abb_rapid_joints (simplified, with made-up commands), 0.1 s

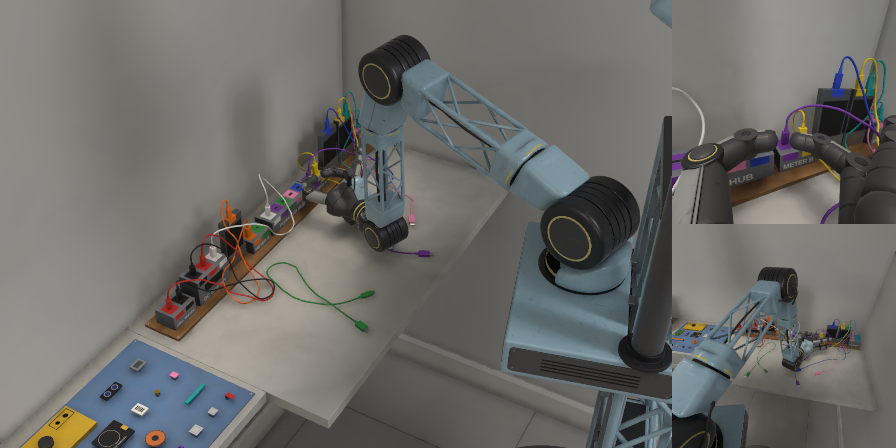R joints 29 70 -4 109 7 -90 94, 725 -465 907, 79 -61 3, -61 -79 0, 14, tips 0 -20 158, 30 125 157, 0 17 160, -30 124 158. Torso joints 590. Base. Camera 116 1434 2290, 22 -76 -61, -96 -27 -2
MoveAbsJ [29.4,70.3,-4.5,108.9,6.9,-90.5,93.9], v10, fine, tool0;
g_MoveTo 13.5;
Set_thumb [0.0,-19.6,157.5];
Set_index [30.3,124.7,157.0];
Set_middle [0.0,17.2,159.6];
Set_ring [-30.3,123.7,158.0];
Set_torso [590.4];
Set_base [0.0,0.0,0.0];

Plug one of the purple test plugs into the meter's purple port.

MoveAbsJ [28.8,70.1,-3.7,111.9,7.8,-93.4,93.6], v150, fine, tool0;
g_MoveTo 12.4;
Set_thumb [0.0,-18.8,157.8];
Set_index [30.3,125.0,156.7];
Set_middle [0.0,16.7,159.7];
Set_ring [-30.3,124.8,157.4];
